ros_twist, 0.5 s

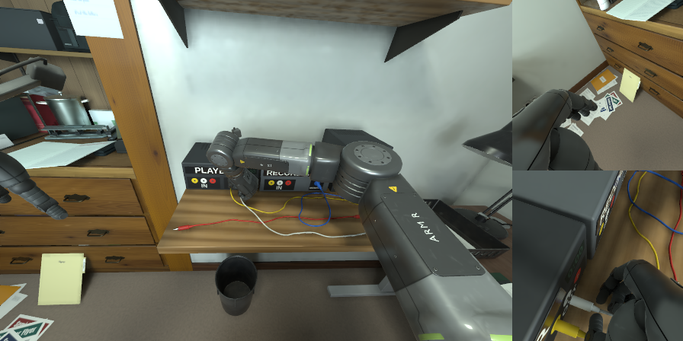R 635 -155 32, 50 21 -84, -27 -89 -38, 4, tips 17 33 106, 18 61 108, 7 43 74, -10 41 65, -21 40 59. L 468 226 204, 15 -9 -98, -50 -86 0, 96, tips 15 12 123, 21 -106 124, 4 -106 125, -13 -107 122, -28 -104 102. Base. Head -20 22. Camera 168 -31 406, 80 -31 -51, -33 -94 6

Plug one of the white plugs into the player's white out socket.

right_twist: {linear: {x: 0.000, y: 0.001, z: 0.000}, angular: {x: -0.01, y: -0.02, z: 0.00}}
right_gripper: {position: 0.000}
right_thumb: {thumb_x: 0.002, thumb_y: 0.010, thumb_z: 0.001}
right_index: {index_x: 0.000, index_y: -0.015, index_z: 0.000}
right_middle: {middle_x: 0.000, middle_y: 0.000, middle_z: 0.000}
right_ring: {ring_x: 0.000, ring_y: 0.000, ring_z: 0.003}
right_little: {little_x: -0.002, little_y: -0.002, little_z: 0.001}
left_twist: {linear: {x: 0.000, y: 0.000, z: 0.000}, angular: {x: 0.00, y: 0.00, z: 0.00}}
left_gripper: {position: 0.096}
left_thumb: {thumb_x: 0.000, thumb_y: 0.000, thumb_z: 0.000}
left_index: {index_x: 0.000, index_y: 0.000, index_z: 0.000}
left_middle: {middle_x: 0.000, middle_y: 0.000, middle_z: 0.000}
left_ring: {ring_x: 0.000, ring_y: 0.000, ring_z: 0.000}
left_little: {little_x: 0.000, little_y: 0.000, little_z: 0.000}
cmd_vel: {linear: {x: 0.000, y: 0.000}, angular: {z: 0.000}}
head: {pan: 0.00, tilt: 0.00}
